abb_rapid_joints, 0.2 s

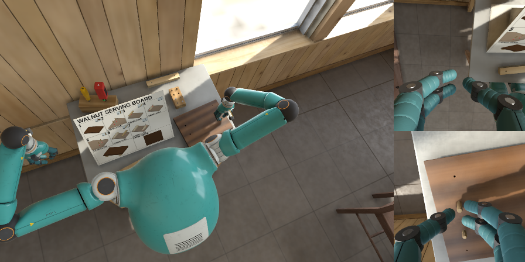R joints 60 128 -59 135 103 -53 -61, 303 -416 51, -2 3 -100, 0 100 3, 10, tips 0 -14 145, 12 15 147, -12 11 146. L joints 132 126 -67 124 -56 116 -54, 281 413 308, 1 0 -100, 0 -100 0, 8, tips 0 13 146, 12 -12 147, -12 -12 147. Torso joints 374. Base. Camera -176 67 1359, 32 -22 -92, -38 -92 9
T_ROB_R: MoveAbsJ [59.5,127.6,-58.8,135.2,102.9,-52.6,-60.8], vmax, fine, tool0;
T_ROB_R: g_MoveTo 9.9;
T_ROB_R: Set_thumb [0.0,-14.4,145.4];
T_ROB_R: Set_index [11.5,14.6,146.8];
T_ROB_R: Set_middle [-11.5,10.6,145.7];
T_ROB_L: MoveAbsJ [132.3,125.9,-66.7,124.3,-55.7,115.6,-54.1], vmax, fine, tool0;
T_ROB_L: g_MoveTo 8.3;
T_ROB_L: Set_thumb [0.0,13.3,145.5];
T_ROB_L: Set_index [11.5,-12.1,146.7];
T_ROB_L: Set_middle [-11.5,-12.1,146.7];
Set_torso [374.3];
Set_base [0.0,0.0,0.0];

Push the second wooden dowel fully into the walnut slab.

T_ROB_R: g_MoveTo 13.2;
T_ROB_R: Set_thumb [0.0,-16.1,145.8];
T_ROB_R: Set_index [11.5,15.6,146.9];
T_ROB_R: Set_middle [-11.5,14.5,146.5];
T_ROB_L: Set_thumb [0.0,13.4,146.2];
T_ROB_L: Set_index [11.5,-12.2,147.0];
T_ROB_L: Set_middle [-11.5,-12.2,147.0];
